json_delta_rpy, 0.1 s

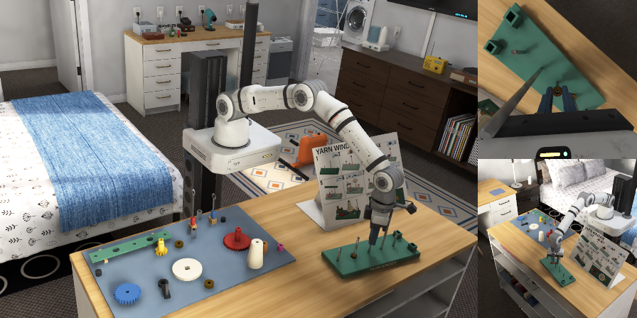R 761 97 942, 0 0 -100, 65 -76 0, 18. Base. Camera 1436 -959 1811, -71 52 -47, 56 83 8

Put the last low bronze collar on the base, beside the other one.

{"arm": {"position": {"x": 0.4, "y": 0.2, "z": -5.9}, "grip": 0.00}}
